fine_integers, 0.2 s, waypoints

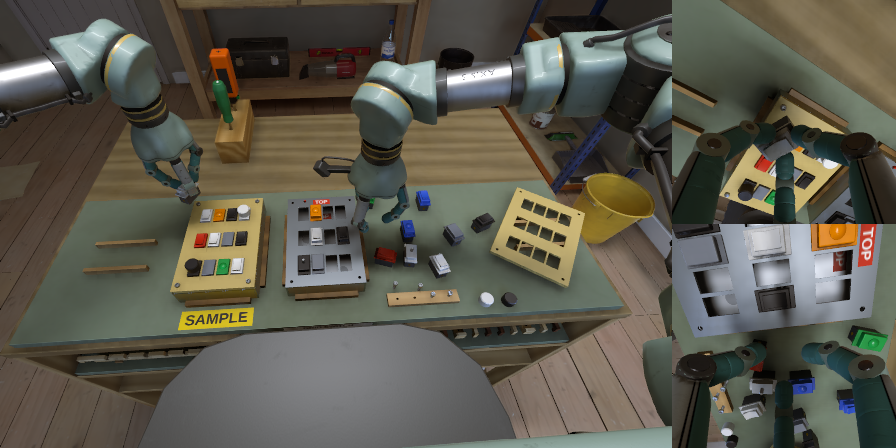R 476 -97 112, 0 0 -100, 80 -60 0, 38, tips 0 -27 147, 23 14 147, -23 14 146. L 561 253 138, 4 -1 -100, 88 -48 4, 19, tips 0 16 145, 15 -8 146, -17 -9 146. Base. Head -4 52. Camera 102 -4 581, 61 -4 -79, -7 -100 0
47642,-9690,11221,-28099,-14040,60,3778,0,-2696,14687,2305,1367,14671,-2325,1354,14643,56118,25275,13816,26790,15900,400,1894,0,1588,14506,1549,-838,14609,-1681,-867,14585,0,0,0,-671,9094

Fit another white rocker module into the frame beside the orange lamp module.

47649,-11544,11193,-29546,-10783,-40,3764,0,-2707,14686,2321,1399,14666,-2304,1312,14639,55427,17354,13765,25223,18121,449,404,0,1085,14258,339,-385,14075,-506,-510,14083,-6,7,-3,-671,9094
